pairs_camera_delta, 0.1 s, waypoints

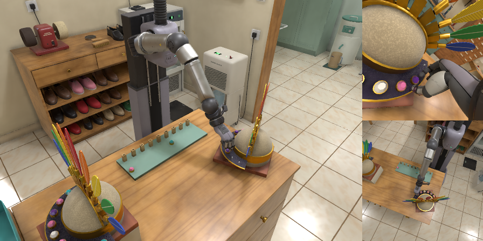R 201 115 1124, 8 78 62, 57 47 -67, 17, tips 12 19 104, 13 59 105, 5 37 60, -8 34 54. Base. Camera 839, -1 -81 -58

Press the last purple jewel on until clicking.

position x=-8 y=-7 z=+11 rotation rx=+0.1 ry=+0.0 rz=-0.1 grip=-1 thumb thumb_x=+0 thumb_y=+0 thumb_z=+0 index index_x=+0 index_y=+0 index_z=+0 middle middle_x=+0 middle_y=+0 middle_z=+1 ring ring_x=+0 ring_y=+0 ring_z=+1 | base forward=+0 left=+0 turn_left=+0.0
